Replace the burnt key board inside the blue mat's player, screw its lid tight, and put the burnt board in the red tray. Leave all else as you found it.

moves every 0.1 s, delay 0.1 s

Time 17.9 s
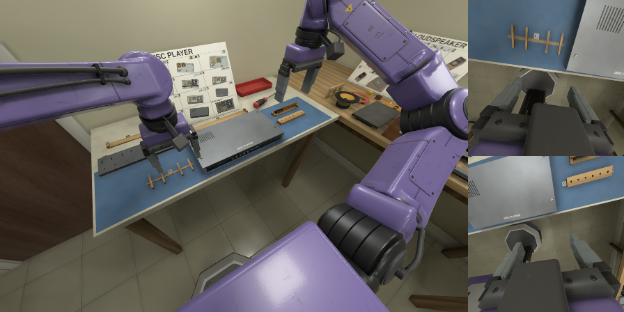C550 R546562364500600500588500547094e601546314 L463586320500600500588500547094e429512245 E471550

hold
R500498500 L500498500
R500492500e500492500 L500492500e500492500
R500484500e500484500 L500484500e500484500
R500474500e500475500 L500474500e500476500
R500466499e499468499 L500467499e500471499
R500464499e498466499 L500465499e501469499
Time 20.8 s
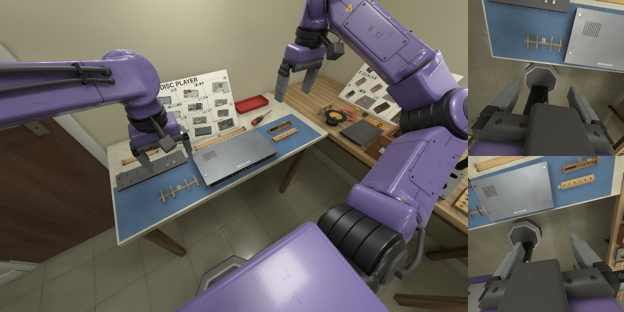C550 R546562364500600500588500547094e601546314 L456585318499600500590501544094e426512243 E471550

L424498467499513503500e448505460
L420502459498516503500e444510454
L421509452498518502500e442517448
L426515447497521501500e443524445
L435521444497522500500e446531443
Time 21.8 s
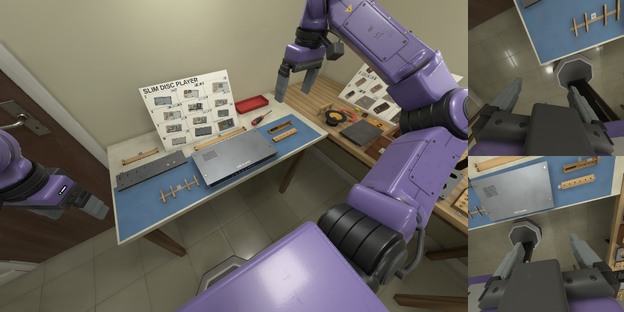C550 R546562364500600500588500547094e601546314 L409595285498600499600502497094e388527207 E471550

L493519476500515498500
L496514484500510499500
L498508491500506499500
hold
L500501498
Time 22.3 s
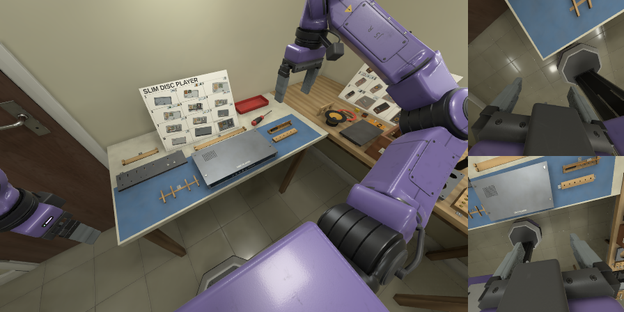C550 R546563364500600500588500547094e601546314 L406601277500600500598500480094e382538198 E471550

hold
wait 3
R500500500500499500500
R500500501502497499500
R501500503504493499500
R501500505506488498500
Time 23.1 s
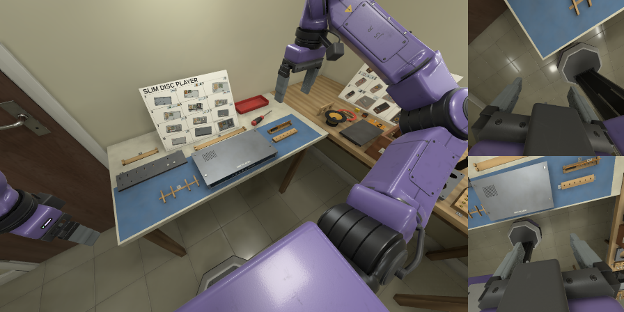C550 R546563364500600500588500548094e601546314 L406602277500600500598500480094e381539197 E471550

R501500507509482496500
R500499509511476494500
R499498511514470492500
R497496513516465491500
R496494515519459488500
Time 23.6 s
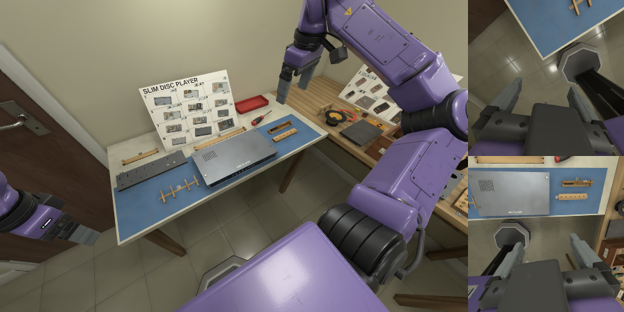C550 R546563366503599510577491564094e602547313 L406601277500600500598500480094e381539197 E471550

R493490516522454485500
R490486517524450481500
R486482517527446476500
R481477516529442471500
R476472515532440466500
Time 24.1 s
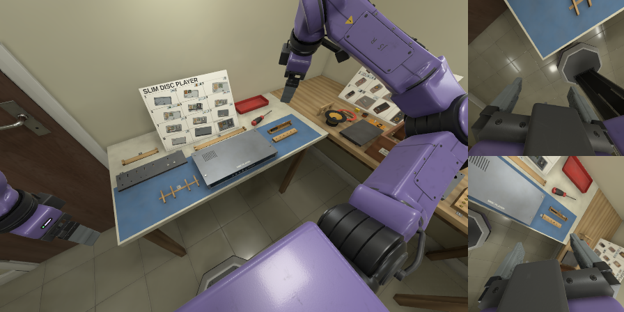C550 R543559373507590543520457588094e604548312 L406601277500600500598500480094e381539197 E471550

R470466512536438459500
R462461509541437453500
R454457503546437445500
R446457498551440441500
R440461493554445439500
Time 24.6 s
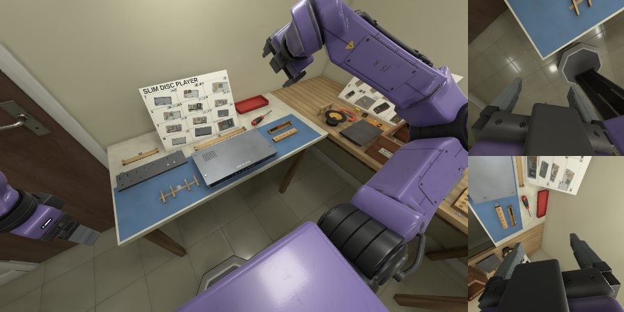C550 R532547378496558581430440539094e606550310 L406601277500600500598500480094e381539197 E471550

R435470490555452442500
R432483488555457447500
R431498486552461453500e503512501
R431514483548463459500e501511502
R432530479543463463500e501509502
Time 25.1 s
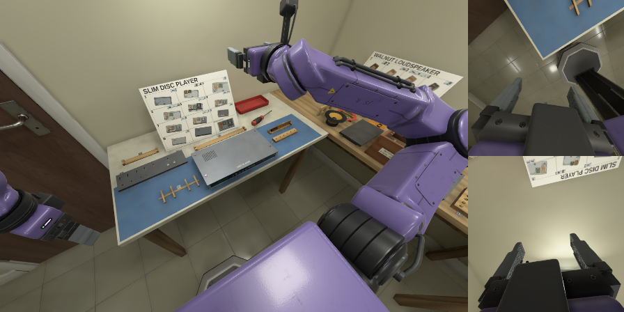C550 R508536375462509592408510462094e608555310 L406601277500600500598500480094e381539197 E471550

R434544472538461466500e500509503
R438557463534460468500e500508504
R445565453532458468500e499505503
R453569444530456468500e498503503
R462569437530455468500e499498502
